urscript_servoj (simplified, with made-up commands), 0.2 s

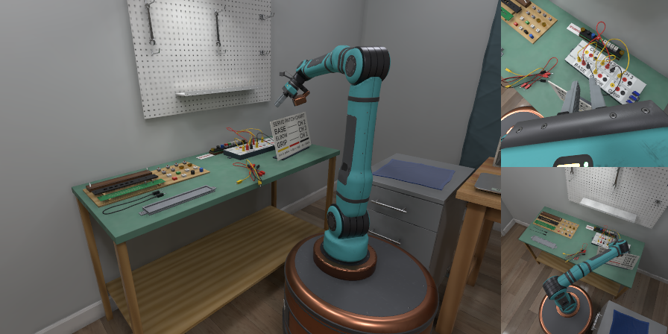R joints 33 -6 104 -139 -73 -93, 620 -199 1038, 50 42 -76, 74 -66 12, 19. Base. Camera -418 1000 1252, 68 -65 -34, -70 -72 -2
servoj([0.5789, -0.1060, 1.8083, -2.4285, -1.2750, -1.6217])
rq_move(212)
set_base([0.000, 0.000, 0.0000])

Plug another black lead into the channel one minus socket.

servoj([0.5802, -0.1803, 1.8826, -2.3772, -1.1753, -1.4444])
